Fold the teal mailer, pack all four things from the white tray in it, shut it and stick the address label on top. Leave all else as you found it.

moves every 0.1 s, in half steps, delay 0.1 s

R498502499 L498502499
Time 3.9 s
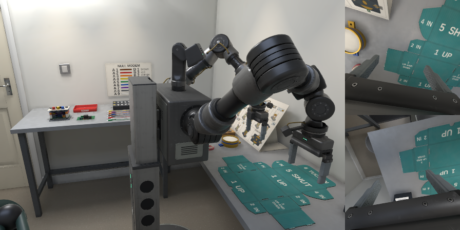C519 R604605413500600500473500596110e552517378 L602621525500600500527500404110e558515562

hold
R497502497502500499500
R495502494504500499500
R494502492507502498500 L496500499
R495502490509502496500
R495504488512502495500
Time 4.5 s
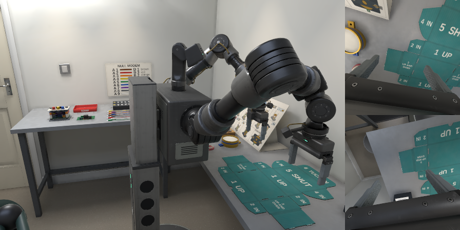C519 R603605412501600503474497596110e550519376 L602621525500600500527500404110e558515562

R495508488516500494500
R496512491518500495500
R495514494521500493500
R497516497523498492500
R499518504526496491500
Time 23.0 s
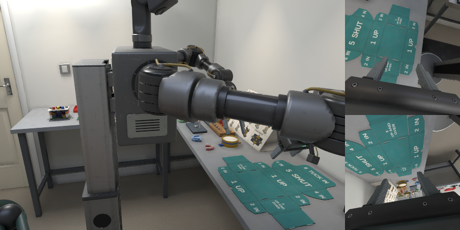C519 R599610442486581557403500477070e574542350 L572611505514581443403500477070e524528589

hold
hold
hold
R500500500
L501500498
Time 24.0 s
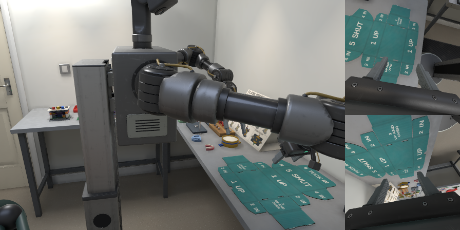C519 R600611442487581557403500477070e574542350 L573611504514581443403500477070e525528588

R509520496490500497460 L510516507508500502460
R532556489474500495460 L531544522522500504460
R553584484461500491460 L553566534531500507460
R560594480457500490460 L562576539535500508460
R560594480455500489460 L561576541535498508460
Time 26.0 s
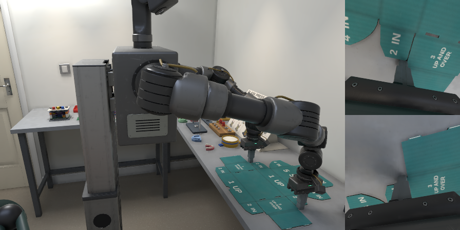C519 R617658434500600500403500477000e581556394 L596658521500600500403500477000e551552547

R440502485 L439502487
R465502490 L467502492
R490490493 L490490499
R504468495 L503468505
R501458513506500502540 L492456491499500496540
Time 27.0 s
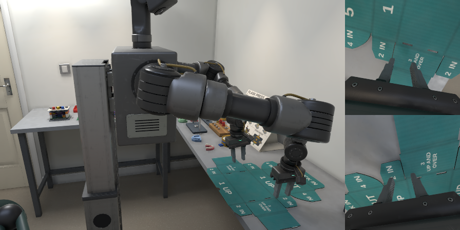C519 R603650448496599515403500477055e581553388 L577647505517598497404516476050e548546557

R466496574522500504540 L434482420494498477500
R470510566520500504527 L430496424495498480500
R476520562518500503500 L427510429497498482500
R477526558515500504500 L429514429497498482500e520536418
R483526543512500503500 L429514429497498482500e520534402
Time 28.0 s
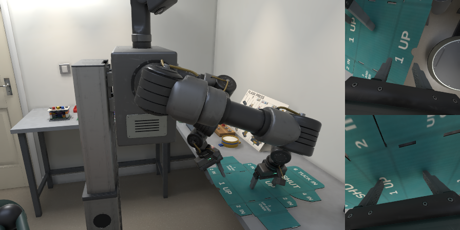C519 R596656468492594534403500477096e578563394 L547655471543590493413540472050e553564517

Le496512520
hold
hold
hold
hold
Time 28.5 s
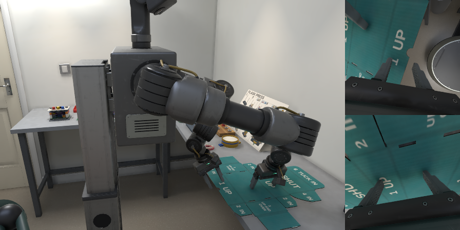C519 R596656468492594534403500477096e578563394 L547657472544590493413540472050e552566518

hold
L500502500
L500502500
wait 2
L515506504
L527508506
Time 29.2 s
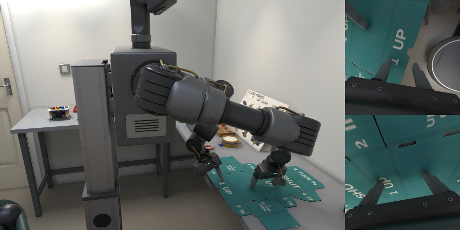C519 R596656468492594534403500477096e578563394 L547657472543590493413540472050e552566519

L527500506
L514486502
L508474500
L512466501
L518462503499500502500
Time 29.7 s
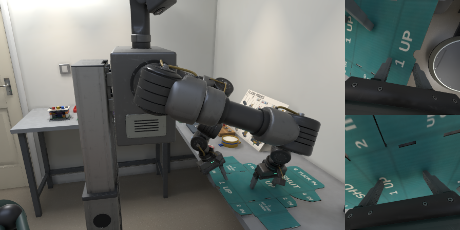C519 R596656468492594534403500477096e578564394 L551655473543590493413540472051e553563522

L524460503498502506495
L532462505495502509500
L538466507493500510489e501456567
L545472509492500512500
L549478510494502513500
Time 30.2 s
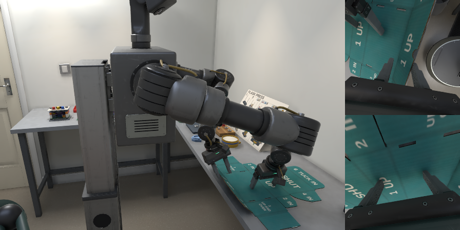C519 R596656468492594534403500477096e578563394 L557645474536593489409532472041e554551533

L553486511497502512500
L557494512498502508500
L559506513499500504500
L557516512
L549526510500500500500
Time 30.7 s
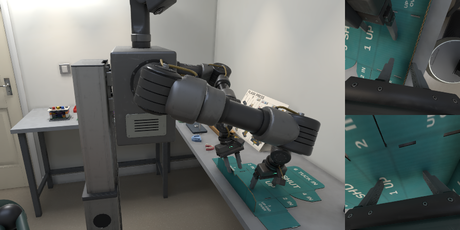C519 R596656468492594534403500477096e578563394 L569643477528595486407524473041e553549542

L537530509
L521522506
L504510501
L480494496e504490495
L461482491
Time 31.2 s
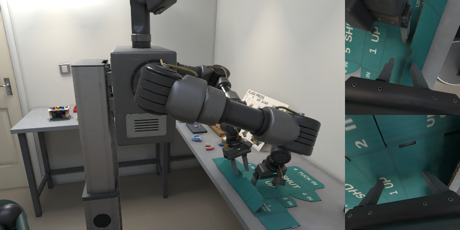C519 R596656468492594534403500477096e578563394 L575646478528595486407524473040e552550543

L444480486
L438482484499500502490
L427472493497502512500
L426464504493504519500
L450472508493504517500
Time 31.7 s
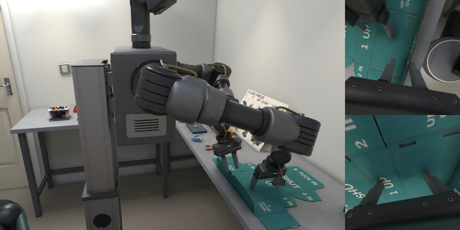C519 R596656468492594534403500477096e578563394 L560639476524596484406519473030e553546543

L478490504
hold
hold
hold
hold
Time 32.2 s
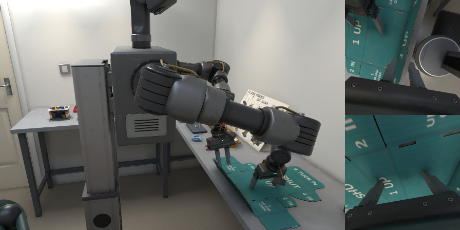C519 R596656468492594534403500477096e578563394 L555636477519597482404513474030e553545545

hold
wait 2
L502504499
L502506499
hold
hold
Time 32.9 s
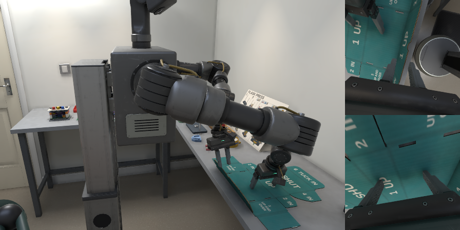C519 R596656468492594534403500477096e578563394 L555637477518597482404513474030e553546545

hold
L484498535500502508494e486492542
L464494573498504514500e468486589
L453492597494504519500e450486617
L451498598494504519500e442492614
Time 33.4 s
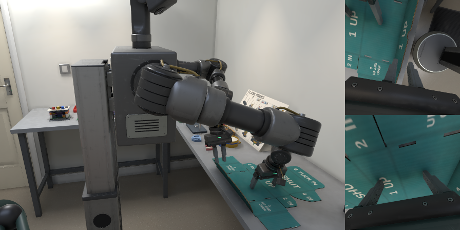C519 R596656468492594534403500477096e578563393 L549635488511597480403506476024e547543558

L449518589
L452544573501500504512
L468576545501498496500
L493590519503498490534
L527572508505496483500
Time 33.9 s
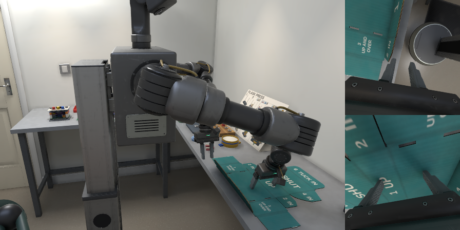C519 R596656468492594534403500477096e578563393 L540645504508597479403502476040e536549574

L555540503506496479515
L569516493e514502481
L567506478502498494500
L561506455
L552508436499500502490
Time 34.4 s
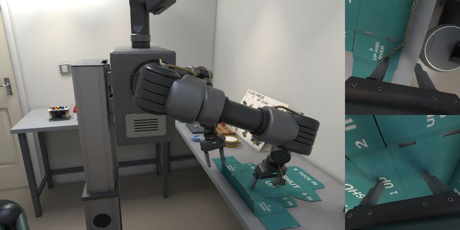C519 R596656468492594533403500477096e578563394 L553652503520596482405514474062e536556572

L541502431498502506500
L527498437499504510468
L516494451496504513500
L507492462496504515460
L502492478497502512500
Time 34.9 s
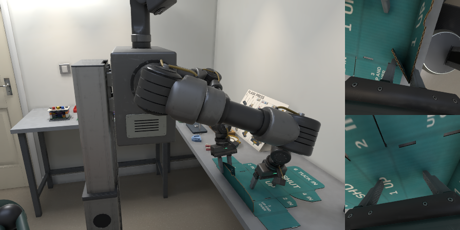C519 R596656468492594534403500477096e578563393 L560651488510597480403505476017e546557557

L499494489498502506500e507490490
L504496495499500502500e506488495
L500496494499500502500
L498494493499500504500
L497494495499502504525
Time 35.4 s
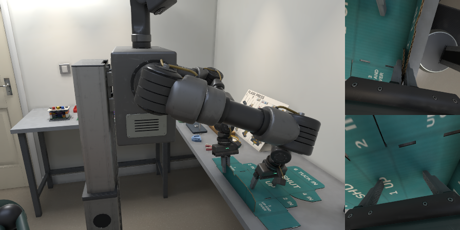C519 R596656468491594533403499477096e578563394 L560651487506598479403501476006e547555555

L502494499
L508494502
L513494504
L514500510500502500520
L507502527
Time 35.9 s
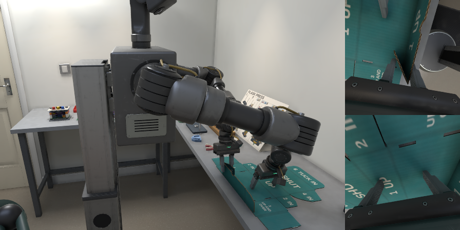C519 R596656468492594534403500476096e578563394 L561649487505598479403500477042e547554556

L499502548
L491498568
L486494577500504500500
L490492570503524497500
L496492557506548493500e487468530
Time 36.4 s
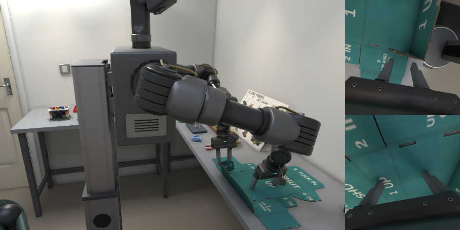C519 R596656468492594533403500477096e578563394 L559648503505598479401502483042e540551569

L502490551509562490500
L504490545509562490500
L504494530506540495500
L501500513502516499500
hold
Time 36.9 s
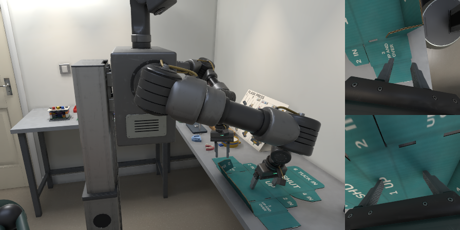C519 R596656468492594534403500477096e578563394 L560645512503598482403507522042e538545573

hold
hold
L503498520505526497500
L503496538509550492500
L510506545507562492500
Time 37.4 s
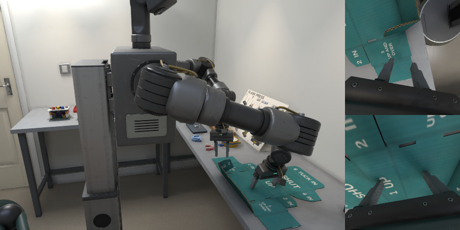C519 R596656468492594534403500477096e578563394 L560645514503599484406508534042e538544574

L514522539506562493500
L519530537506562493500e503498497
L519532537506562493500e507500492
L519530537506562493500e501512496
L517532536506562493500e496526501
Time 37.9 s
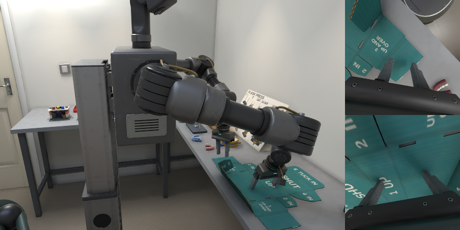C519 R596656468492594534403500477096e578563394 L564651525502599488442511581042e537543575

L517532536504562493500
L517530534504558493500e496526501
L513526520504538495500e499526496
L505522504
L502514492
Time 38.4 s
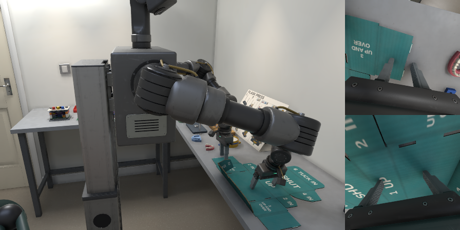C519 R596656468492594533403500477096e578563394 L567656532502599490477510597042e535547576

L504508487
L506506479500500500497
L506506471
L505506476
L504504487
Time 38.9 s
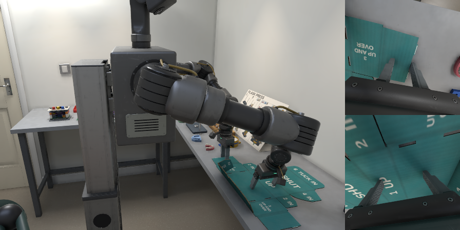C519 R596656468492594533403500477096e578563394 L567657528502600492478509597040e537549573

L503494488496498501500
L503484488492500500500
L504472485492500498500
L506464479490500497500
L510454465488500497500
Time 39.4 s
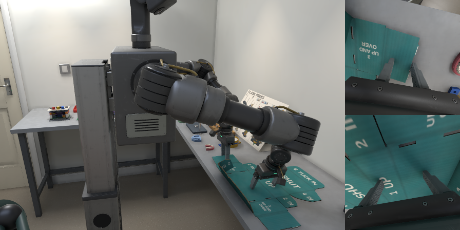C519 R596656468492594533403500477096e578563394 L568652528503599489477512597041e536546575

L512450451486500498500
L517456434486500498500
L520468416486500498500
L523490405
L524510409
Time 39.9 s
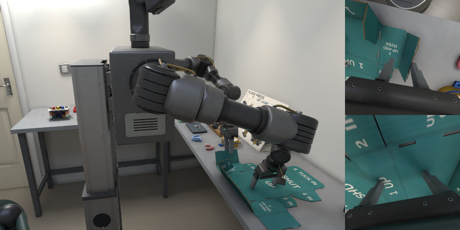C519 R596656468492594533403500476096e578563394 L571640515504598482477518596040e540540571

L518512451e519508472
L513502506
L511484543
L511478549
L525488536502500499500
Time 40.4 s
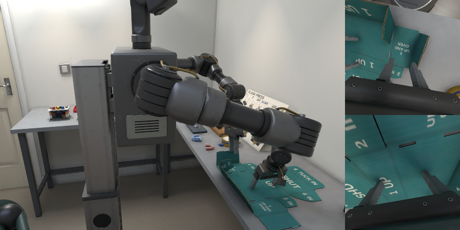C519 R596656468492594534403500477096e578564393 L574638513504598480478520595039e541539570

L547504526506500500500
L557516521508500502500
L554520522506500502500
L535514516504500501500
hold
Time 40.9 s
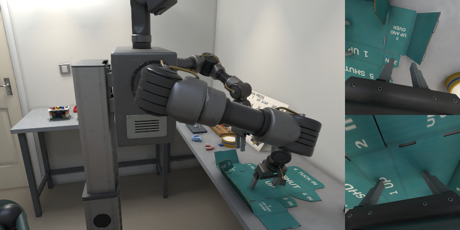C519 R596656468492594534403500477096e578563393 L585639520503599485478516596039e543538567

hold
hold
hold
L534534489504500501500
L561564478508500502500
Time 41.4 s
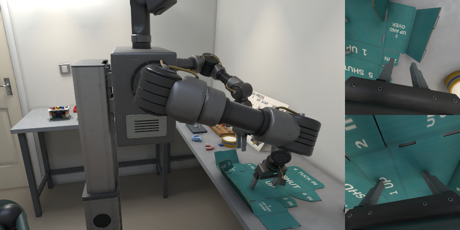C519 R596656468492594533403500477096e578563394 L587641520503599486477515596039e544539565

L555582470508500502500
L531578472506500500500
L509562484504500499500
L502542492
L502520494
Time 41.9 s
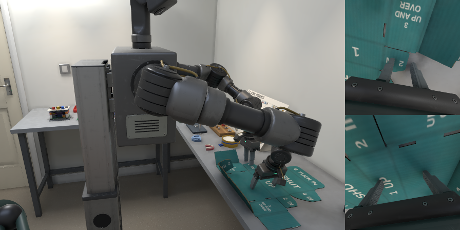C519 R596656468492594534403500477096e578563393 L595657515502599490477510597039e550551550

L503510488
L503506482
L504506478
L503504484
L503500490
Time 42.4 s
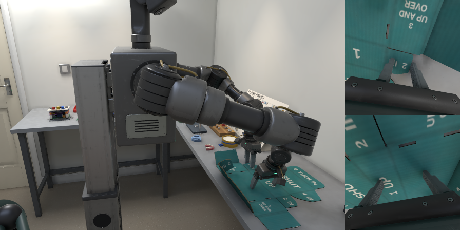C519 R596656468492594533403500477096e578563394 L595657513502600491477509597040e551552547

L503494490496500499500
L503484490494500498500
L503476488492500500500
L503470482492500500500
L506462473488500497500e503478505
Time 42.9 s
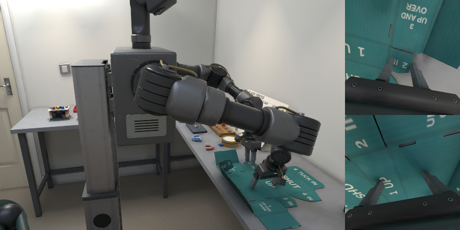C519 R596656468492594533403500477096e578563394 L595653512503599488477512597041e550549550

L509456461487500496491
L513460449486500498500
L513472439490502499487
L516490432
L516510430
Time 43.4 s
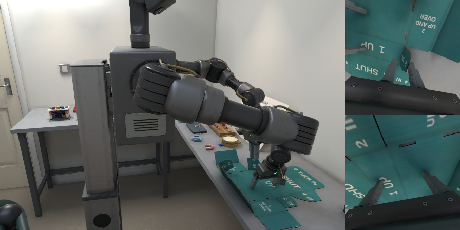C519 R596656468492594533403500477096e578563394 L597642503505598482477519596028e551543550

L518528437496500499500
L517544447
L514558467
L509564478
L504552485
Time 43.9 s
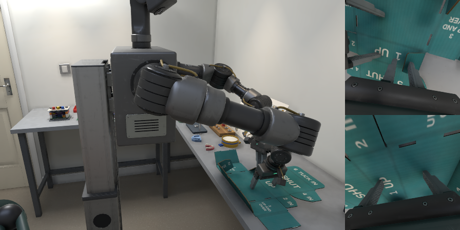C519 R596656468492594534403500477096e578563393 L602651490504598480477520595028e554551535

L501540490
L499510502
L499482510
L495464524
L491460533
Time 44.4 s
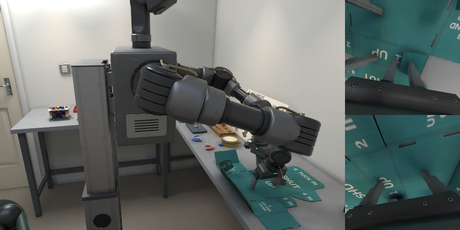C519 R596656468492594534403500477096e578563394 L601651490505598480478520595028e554551536

L489470545
L489484545
L493496531
hold
hold
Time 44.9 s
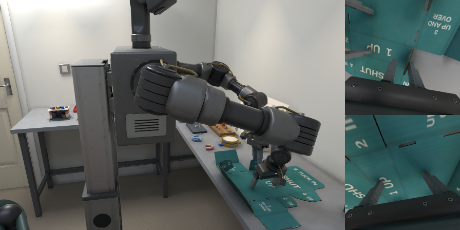C519 R596656468492594533403500477096e578563394 L599646499505598480478521595028e552547546

hold
hold
hold
R497494497 L494470498
R494464492498500499460 L487442496499496502512
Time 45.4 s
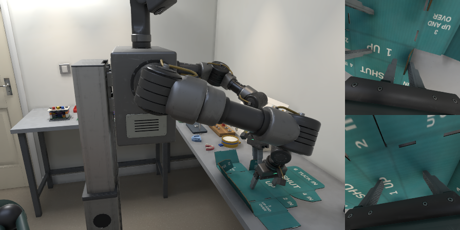C519 R596656468492594533403499477096e578563393 L599644498505598480477521595028e552546546

R479432477495502494460 L475448486498478506500e499468512
R457414454489502488460e515440454 L459476476497458510500
R444410442485502485460e514432452 L453494470497446512500
R443416438485502487460 L456498471495444511500
R435450435489502495466 L458502473495444511500
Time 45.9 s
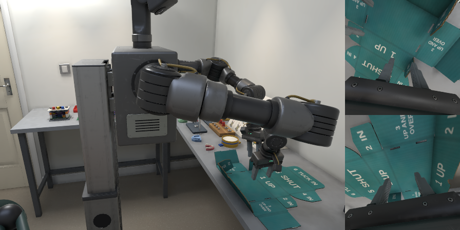C519 R587637458500597525403506478044e582549382 L591637493505598479446520582040e551543551

R424482432495500503500 L460502472494442513540
R415502427498498508500 L461514470496436515540
R412504422498498508500 L463524469496430515530
R412504424498498508500e487506444 L464532467495428517500
R415508426 L467532472495428517500
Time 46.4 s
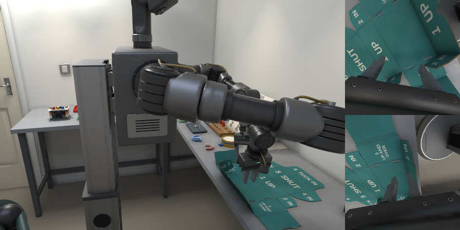C519 R569634442497597523403503478024e580549370 L583639487505597478411515544084e549550552

R441524423499498504500 L467532472493428517500
R468540418 L469534472496430515500
R488534442499500502500 L476554474496436513500e492552479
R495518474 L485572479497448512500e490554476
L490568493498468508500
